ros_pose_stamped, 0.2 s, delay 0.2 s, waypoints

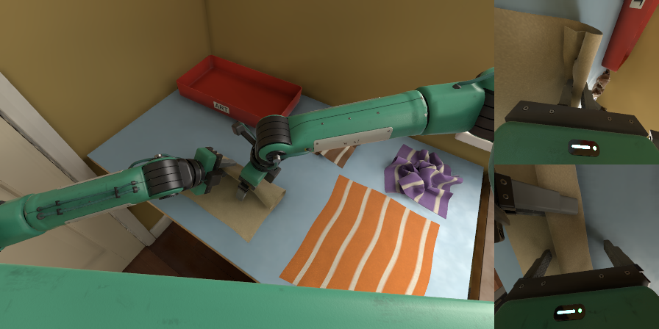R 471 15 18, 12 19 -97, 85 -52 0, 105. L 507 82 29, 59 -56 -58, 50 -31 81, 17. Base. Head 4 54. Camera 127 6 573, 58 4 -81, 7 -100 0
right_pose: {position: {x: 0.4711, y: 0.0151, z: 0.0180}, orientation: {x: -0.866, y: -0.487, z: -0.099, w: 0.055}}
right_gripper: {position: 0.1049}
left_pose: {position: {x: 0.5067, y: 0.0815, z: 0.0291}, orientation: {x: 0.796, y: 0.397, z: 0.153, w: 0.431}}
left_gripper: {position: 0.0166}
base: {forward: 0.0000, left: 0.0000, turn_left: 0.000}
head: {pan: 0.071, tilt: 0.942}

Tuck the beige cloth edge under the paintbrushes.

right_pose: {position: {x: 0.4711, y: 0.0153, z: 0.0123}, orientation: {x: -0.866, y: -0.487, z: -0.101, w: 0.052}}
left_pose: {position: {x: 0.5070, y: 0.0819, z: 0.0288}, orientation: {x: 0.794, y: 0.396, z: 0.154, w: 0.434}}
left_gripper: {position: 0.0158}
base: {forward: -0.0003, left: -0.0001, turn_left: -0.001}
